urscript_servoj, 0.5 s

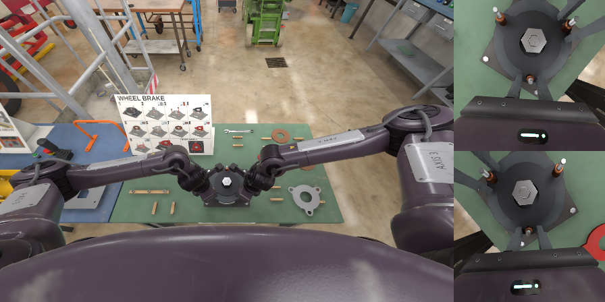R joints 81 34 -120 118 -47 -27 -76, 341 -63 55, 13 20 -97, 86 -50 1, 31. L joints 50 42 -85 116 -65 -37 -91, 340 64 56, 12 -21 -97, -87 -50 0, 30. Torso joints 891. Base. Head 0 57. Camera 125 0 708, 54 0 -84, 0 -100 0
servoj([1.4190, 0.5968, -2.1016, 2.0548, -0.8136, -0.4671, -1.3273]) # right
rq_move(184) # right
servoj([0.8775, 0.7336, -1.4806, 2.0245, -1.1261, -0.6464, -1.5829]) # left
rq_move(185) # left
set_torso([0.891])
set_base([0.000, 0.000, 0.0000])
set_head([-0.0010, 0.9987])

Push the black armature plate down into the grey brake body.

servoj([1.4185, 0.6022, -2.1015, 2.0576, -0.8043, -0.4651, -1.3336]) # right
rq_move(149) # right
servoj([0.8768, 0.7307, -1.4811, 2.0227, -1.1263, -0.6472, -1.5820]) # left
rq_move(148) # left
set_base([0.000, 0.000, 0.0001])
